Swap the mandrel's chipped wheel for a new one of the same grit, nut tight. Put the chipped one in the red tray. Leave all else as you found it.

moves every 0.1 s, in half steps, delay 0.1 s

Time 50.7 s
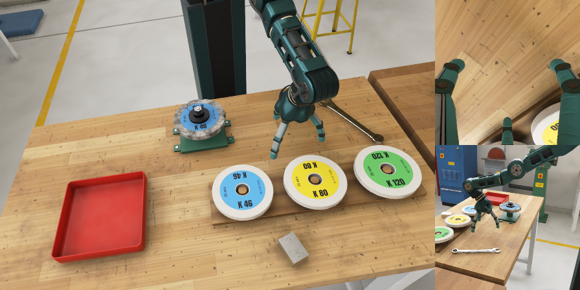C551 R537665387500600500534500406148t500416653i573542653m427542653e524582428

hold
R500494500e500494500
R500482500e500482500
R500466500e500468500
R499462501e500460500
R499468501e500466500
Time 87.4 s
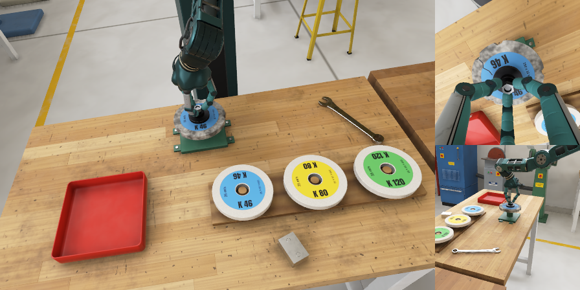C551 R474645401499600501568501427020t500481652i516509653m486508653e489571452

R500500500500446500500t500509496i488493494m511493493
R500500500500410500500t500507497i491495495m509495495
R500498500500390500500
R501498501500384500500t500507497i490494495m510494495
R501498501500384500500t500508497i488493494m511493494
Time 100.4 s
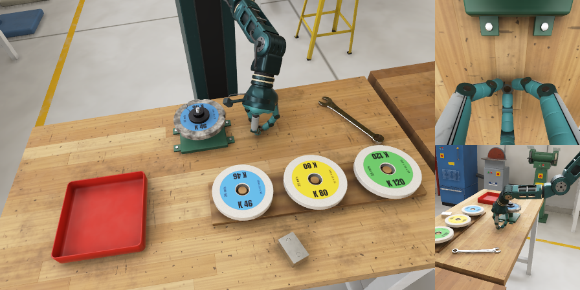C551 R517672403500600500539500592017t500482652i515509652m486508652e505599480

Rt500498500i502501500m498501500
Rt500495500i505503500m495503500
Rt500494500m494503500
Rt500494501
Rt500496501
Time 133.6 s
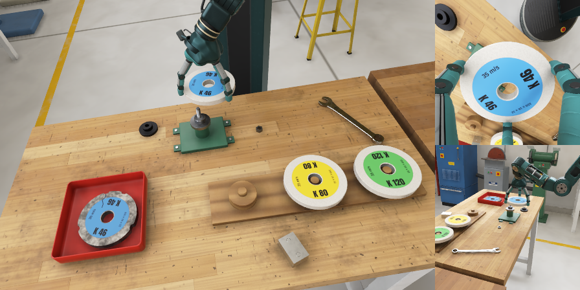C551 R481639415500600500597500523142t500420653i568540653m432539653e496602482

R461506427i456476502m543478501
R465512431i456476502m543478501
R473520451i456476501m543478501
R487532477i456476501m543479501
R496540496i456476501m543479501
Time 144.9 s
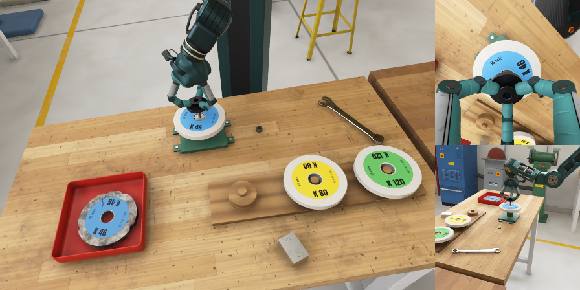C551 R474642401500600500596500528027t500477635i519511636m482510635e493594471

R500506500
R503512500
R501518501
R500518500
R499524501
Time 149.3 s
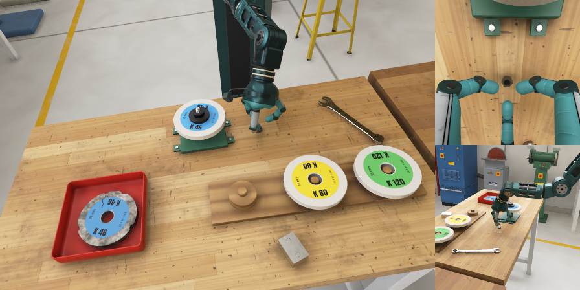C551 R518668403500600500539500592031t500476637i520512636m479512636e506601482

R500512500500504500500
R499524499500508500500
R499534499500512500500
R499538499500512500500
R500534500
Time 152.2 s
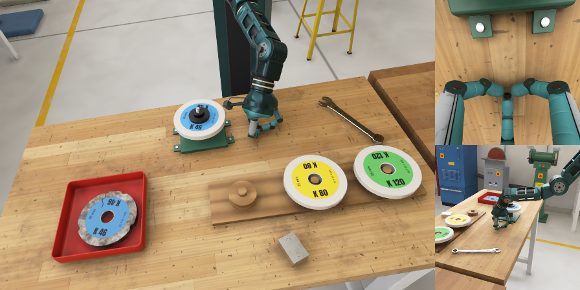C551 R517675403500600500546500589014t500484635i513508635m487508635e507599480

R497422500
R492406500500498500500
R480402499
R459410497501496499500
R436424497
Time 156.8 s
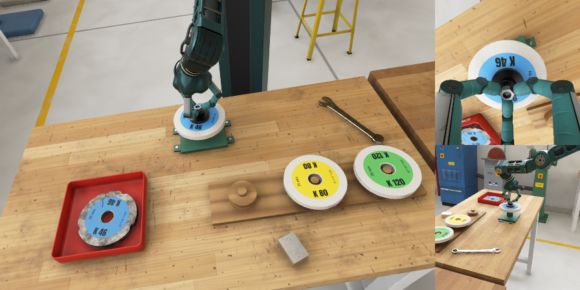C551 R474648400500600500571500429023t500479635i517510635m483510635e490574452

R499500501500398500500
R500500503500388500500
R500498503500384500500
R500500503499384501500
R499500501499384501500
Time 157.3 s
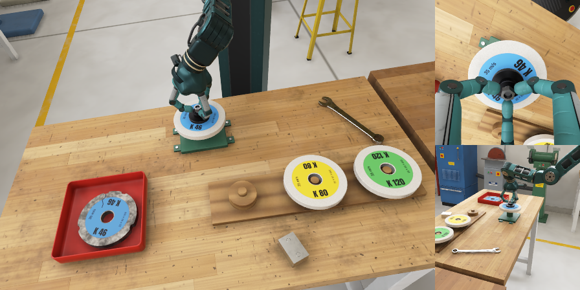C551 R474648400501600500599499512026t500478636i518510636m482511636e493593468

R499500501500384500500t500504500i498499500m503498500
R499500501500382500500t500505500i496498500m504498500
R499500501499394501500t500505500m504498500
R497500500499434501500t500499500i500500501m504498500
R499500499500476500500i501501500m504498500
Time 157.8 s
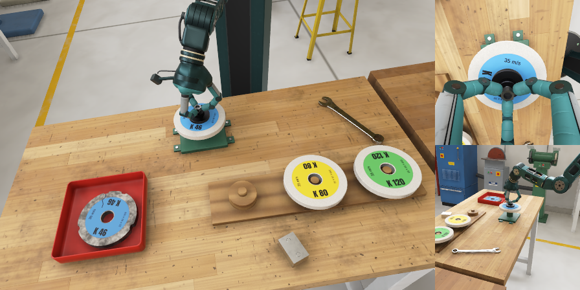C551 R474648401500600500542500591019t500483636i516509636m485509636e489601481

Rt500501500i498499499m502499499
R499500501500510500500t500504498i494497496m504498496
R499502501500550500500t500507496i491495494m507496494
R500502500501592499500i492495494m508495494
R500500500500614500500t500503499i496498498m505497497
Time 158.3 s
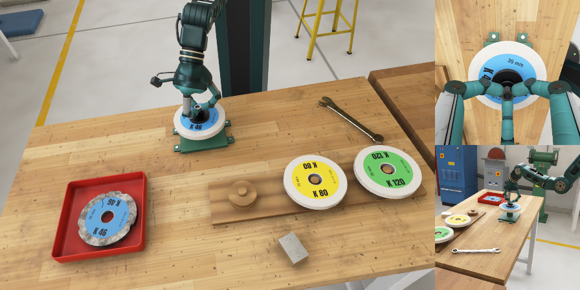C551 R474649401500600500552500585015t500484635i514508635m487508635e490600480

R500498500500616500500t500503499i495497498m506497497
R500498500499618501500t500504498i494497497m506496496
R500500500500618500500i493496496m507496495
R501500499500618500500
R500500497500616500500t500503498i495497497m505497497
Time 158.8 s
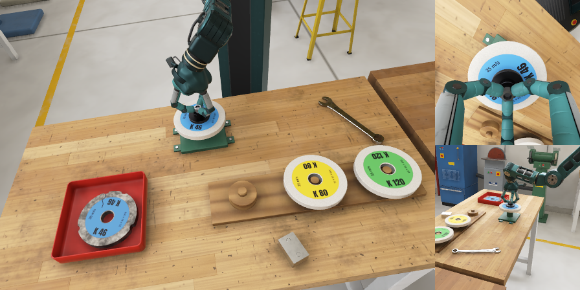C551 R474649401500600500600500498015t500484635i514508635m487508636e493589465

R499500499500608500500t500501499i499499499m502499499
R500500497500600500500t500499500i501500500m499500500
R500498500500570500500t500498500i501501500m499501500
R500498500500534500500t500498500i501501500m498501500
Rt500498500i502501500m498501500
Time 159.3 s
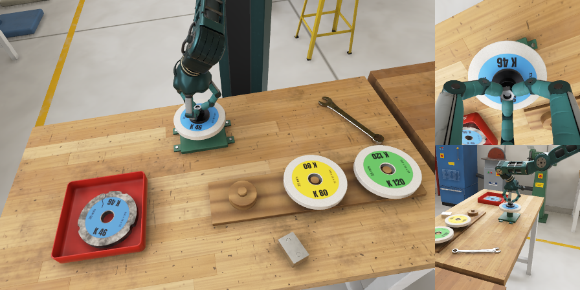C551 R474648401500600500568500426019t500482636i515509636m485509636e490573451

R500500500t500497500i503502500m497502500
R500500500501472499500t500498500
R500500500501434499500
R501502501500406500500t500499500m499501500
R501502501499394501500t500499501
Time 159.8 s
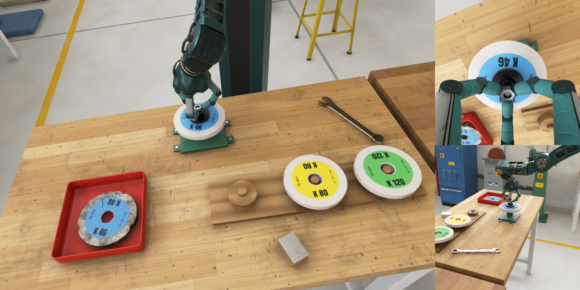C551 R474648400501600500585500448025t500479635i518511636m482510636e492582458

R501500501499386501500
R500500503500384500500
R499500501500382500500
R499500501500382500500
R499500501499382501500t500505500i497498500m503498500
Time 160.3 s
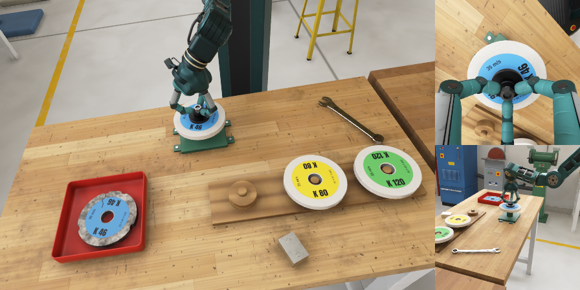C551 R474648400501600500589499546026t500478636i519511636m482511636e492598475

R499500501499382501500i496498500m504498500
R497500500499402501500t500505500
R497500500499444501500t500499500i501500500m504498500
R499500499500480500500t500500499i499500500m501500500
Rt500502498i496498498m504498498
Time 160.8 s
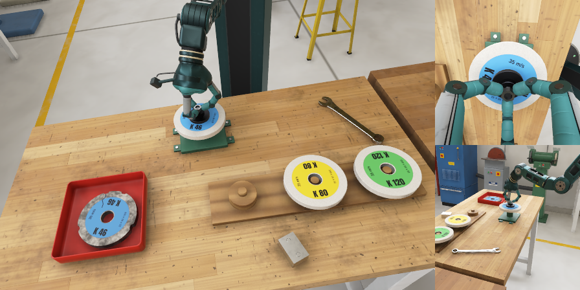C551 R474648400499600499532501595020t500482637i516509636m485509637e488602482

R499500501501518499500t500505497i493496496m506496495
R500502503501560499500t500506497i491495494m508495494
R500500500500598500500t500504498i494496496m506496496
R500500500500616500500m506496496
R500500500500618500500t500504498i494496496m507496496
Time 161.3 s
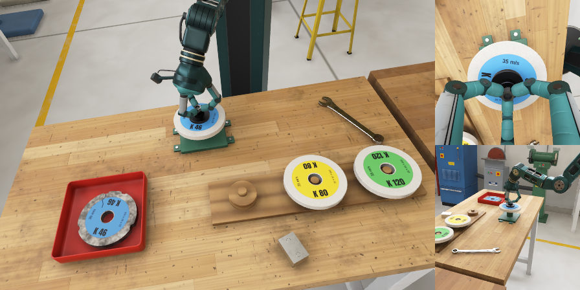C551 R474649401500600500571500570015t500484635i514508635m486508635e491599477

R501500499500618500500
R501500499501618501500
R501500499501616501500
R501500499500614500500t500502499i496498498m504498498
R501500499500608500500t500501500i499500500m501500500
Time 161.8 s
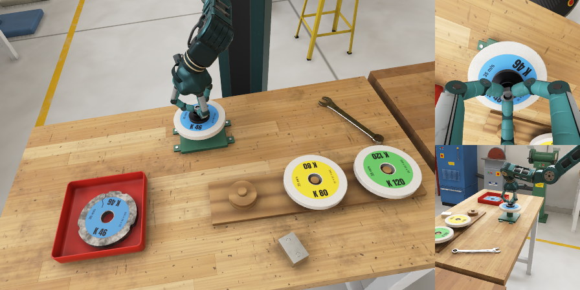C551 R474649401500600500596500473015t500484635i514508635m486508635e492584460

R500500497500596500500t500499500i501500500m499500500
R500500500500564500500t500499500i501501500m499501500
R500500500t500498500i502501500m498501500
Rt500497499i502501499m498501499
Ri502501499m498501499
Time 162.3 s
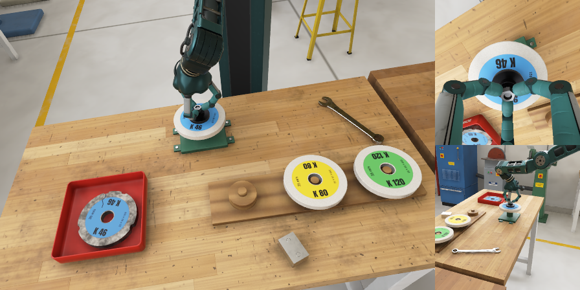C551 R474649401500600500567500426020t500482635i516509636m484509636e490572451

Rt500498500i501501500m498501500
Ri501501501m498501501
R500500500500496500500t500499501
R501500499500466500500t500499501
R501500499500430500500t500499501
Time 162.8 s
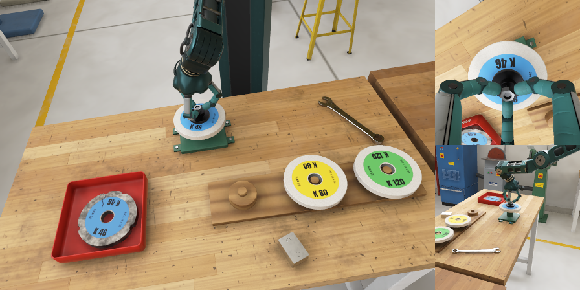C551 R474649401500600500569500428025t500479636i518510636m482510636e490575453

R501500501500404500500
R500500503500392500500
R500500503500384500500
R499500501500382500500
R499500501499384501500
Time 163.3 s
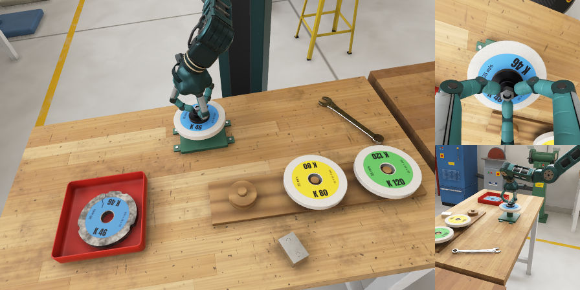C551 R474649401501600500599499510026t500479636i518510636m482510636e493594470

R499500501499384501500
R500500500500384500500t500505500i496498500m504498500
R499500501500382500500
R497498500499408501500t500505500i496498500m504498500
R499498499497452500500t500499500i501500500m504498500
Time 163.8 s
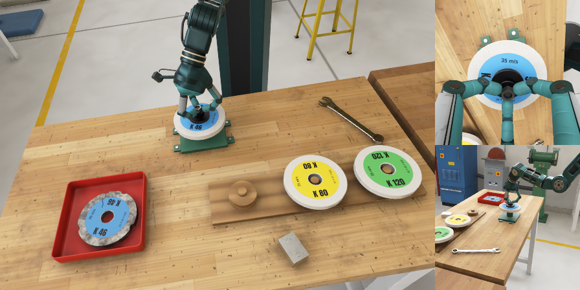C551 R474649401500600500543500590019t500482637i516509637m485509636e489601481

Rt500500499i498499499m502499499
R500502500t500502497i495497496m505497496
R499502501501526499500t500506496i491495494m507496494
R499502501501568499500t500504498i493496495
R500500500501602501500t500502499i495497497m505497497
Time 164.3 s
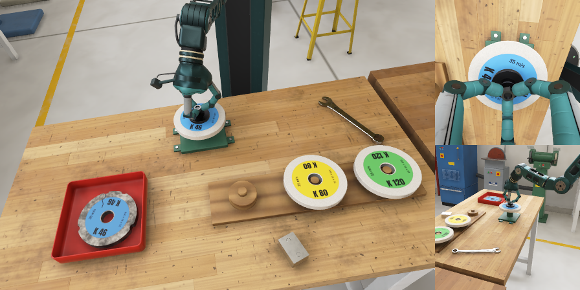C551 R474649401501600500543500590016t500484635i514508635m486508635e489601481

R500498500501616501500t500502499
R501500499500618500500t500503499i495497497m506497497
R501500499500618500500t500504498i494496496m507496496
R500500500500618500500i493496496
R501500499501616501500
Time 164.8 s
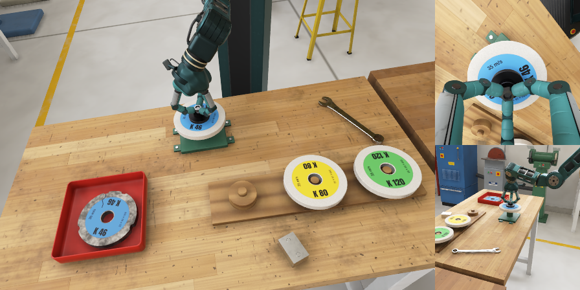C551 R474649401501600500599499510015t500484635i514508635m487508635e493591467

R500500497501612501500t500502499i497498498m503498498
R500500497500604500500t500500501i500500501m500500501
R500498500500590500500t500499500i501500500m499501500
R500500500500556500500t500498500i501501500m498501500
Rt500498499i502501499m498501499
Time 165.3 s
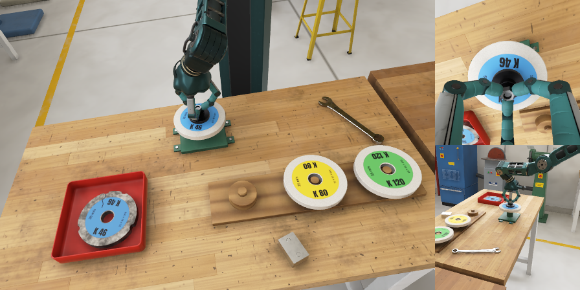C551 R474649401500600500570500429018t500483636i515509636m485509636e490573451

R500500500500504500500t500497499i502501499m498501499
R500498500500494500500t500498500i502501500m498501500
R500500500499464499500m498501500
R501502501499430499500t500499501m498501501
R501502501500406500500t500499501
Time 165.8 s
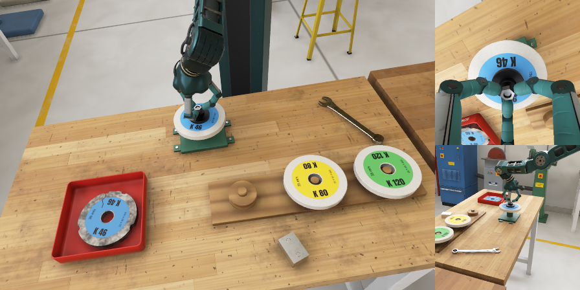C551 R474649400500600500578500437024t500479635i518510636m483510635e491580456

R500500500500392500500i501501501
R501500501501384501500
R500500503501382501500
R499500501500384500500
R499500501499384499500
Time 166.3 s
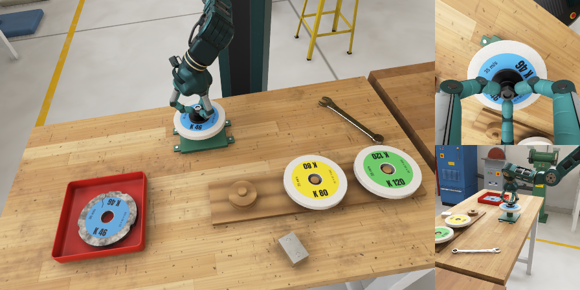C551 R474649400500600501595500530026t500479636i519511636m482511636e492596473

R499500501499382499500t500505500i496497500m504498500
R499500501499382501500
R497500500499408501500t500504500i495497500m504498500
R499500499499452501500t500499500i500500499m504498500
Rt500500499i498499498m502499499
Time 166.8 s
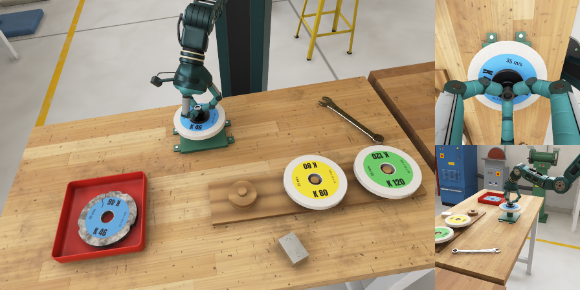C551 R474649401500600500537500593019t500483636i516509637m485509637e489601481

R500500500t500503498i494497496m505497496
R499500501500526500500t500506497i491495494m508495494
R499500501501570499500t500504498i492495495m507496495
R500500500501602499500t500502499i495497497m505497497
R500500500500616500500i495497497
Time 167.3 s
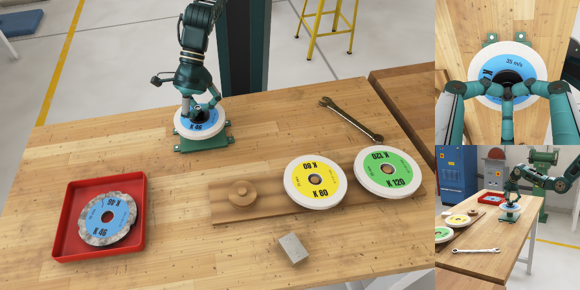C551 R474649401500600500551500586015t500484635i514508636m486508636e490601481

R500500500499618501500t500503498i494496496m506497496
R501500499499618501500i493496495m507496495
R501500499500618500500t500504497
R501498499500618500500
R499498499500612500500t500502499i496498498m503498498
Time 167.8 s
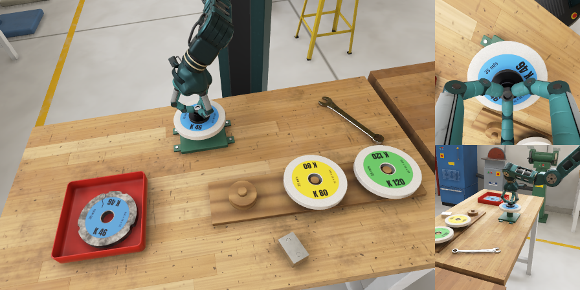C551 R474649401500600500599500489015t500484635i514508636m487508635e493588463

R500498497500600500500t500500501i500500501m500500501
R501498499500590500500t500499500i501500500m499501500
R500498500500558500500t500498500i501501500m498501500
R500500500501524499500t500498499i502501499m498501499
Rt500497499i502501499m498501499
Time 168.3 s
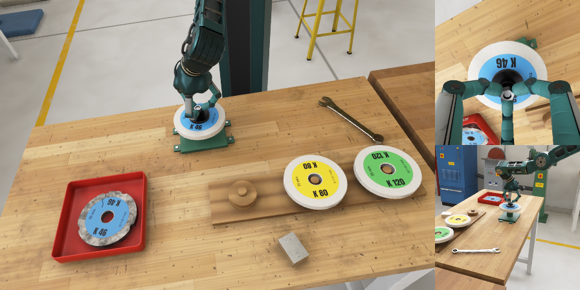C551 R474649401499600500567500426020t500482635i516509636m485509636e490572451

R500500500500496500500t500498500i502501500m498501500
R500500500500468500500m498501500
R500500500500434500500t500499501i501501500m498501501
R501502501500410500500t500499501i501501500
R501502501500396500500
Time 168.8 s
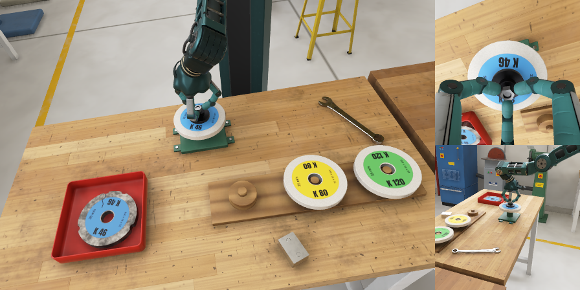C551 R474649400500600500586500449025t500479635i518510636m482510636e492583458

R501500501500388500500
R500500503500384500500
R499500501500382500500
R499500501500384500500
R499500501500382500500t500504500i497498500m504498500
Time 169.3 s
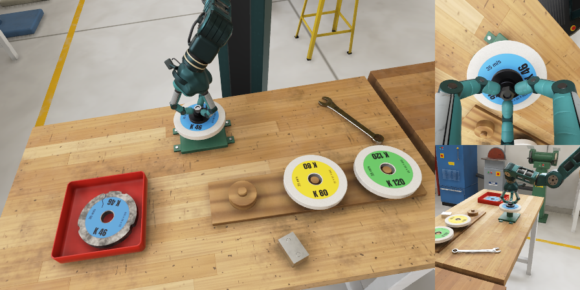C551 R474649400500600501589500546026t500479636i519511636m482511636e492598475

R499500501500384500500t500505500i496498500
R497498500497400500500m504498500
R497500500497442500500t500499500i500500501m504498500
R499500499t500500499i499499499m501499499
Rt500502498i496497497m504497496
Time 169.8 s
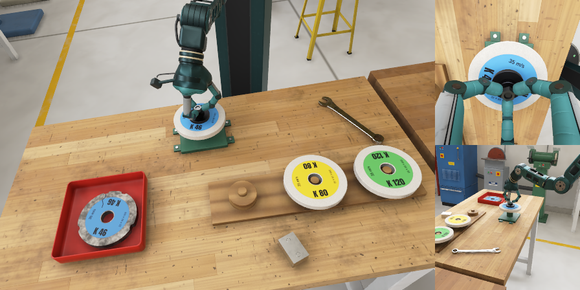C551 R474649400500600500532500595020t500482636i516509637m485509637e488602482

R500500500500518500500t500505498i493496495m507496495
R499500501501560499500t500504498i493496495m507496495
R500500500501598499500
R500500500501614501500t500503498
R500500500500618503500t500504498i493496496m507496495
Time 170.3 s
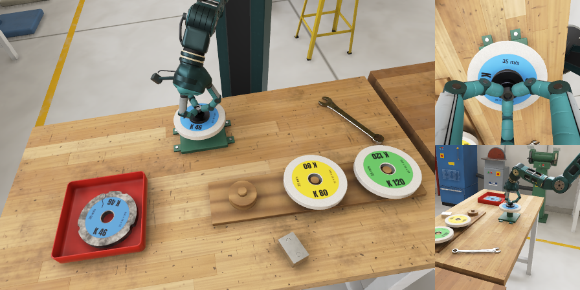C551 R474649401501600500571499570016t500484635i514508635m486508635e491599477

R500500500499618501500
R501500499500618500500m507496496
R501500499500618500500
R501498499500614500500t500502499i496498498m504498498
R500498500500602500500t500501500i499500500m501500500
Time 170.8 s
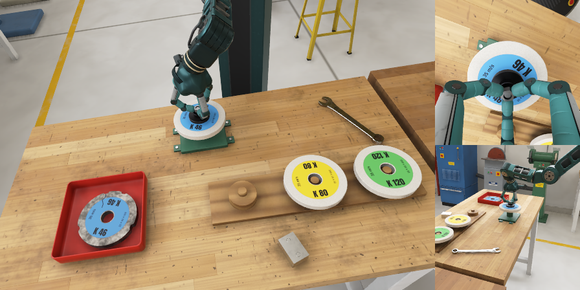C551 R474649401500600500599500483015t500484635i514508635m487508635e493588464

R500500497500590500500t500499500i501500500m499500500
R500500500500566500500t500498500m499501500
R500500500500532500500i501501499m498501499
Rt500498499i502501499m498501499
Rt500498499m498501499
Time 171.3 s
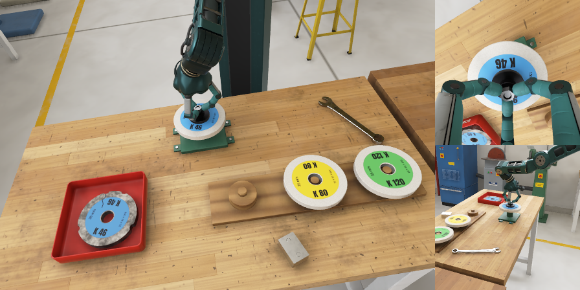C551 R474649401499600500567500426020t500482635i516509635m484509635e490572450

hold
R500500500500478500500t500499501i501501501m498501501
R500500500500444500500
R501500501501418499500t500499501i501501501
R501500501500400500500t500499501
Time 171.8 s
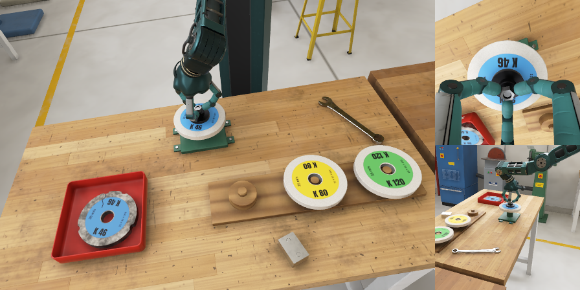C551 R474649400500600500579500439024t500479635i518510636m482510635e491577454

R501500501500390500500
R500500503500384500500
R499500501500382500500
R499500501500382500500m499501501
R499500501500384500500t500503501i498499501m502499501
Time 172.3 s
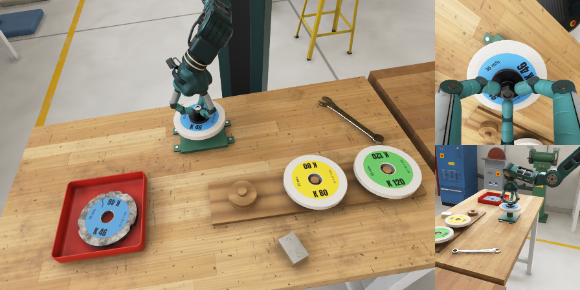C551 R474649401500600501592499540026t500479636i518511636m482510636e492597474

R499500501497384500500t500505500i496498500m504498500
R499500501497390500500t500505500
R497498500499428501500t500499500i495497500m504497500
Rt500499500i500500499m504498501
Rt500501498i498499498m502499498
